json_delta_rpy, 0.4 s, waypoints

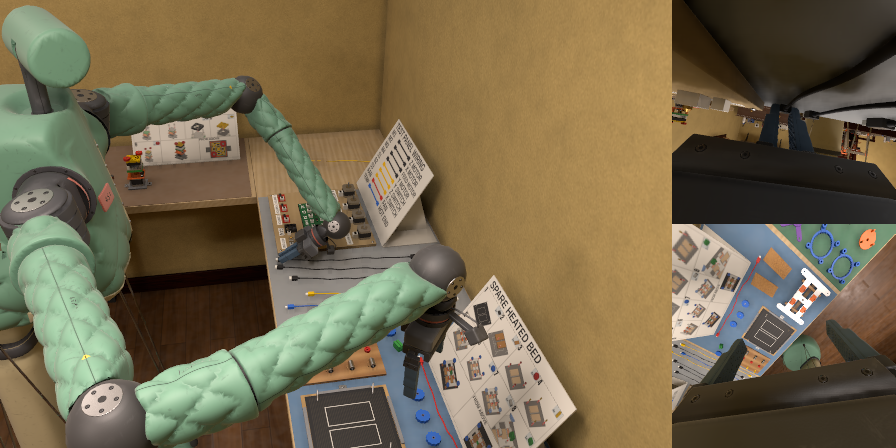R 729 -596 433, 0 0 -100, -65 -76 0, 110. L 581 303 15, -82 9 -57, -12 -99 0, 14. Base. Camera 423 -1307 1246, 17 81 -56, 98 -19 2

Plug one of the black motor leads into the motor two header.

{"right": {"position": {"x": 0.8, "y": -0.5, "z": -0.6}}, "left": {"position": {"x": -8.2, "y": -1.2, "z": 16.8}, "rotation": {"roll": -0.3, "pitch": -0.6, "yaw": 0.0}, "grip": 0.00}}
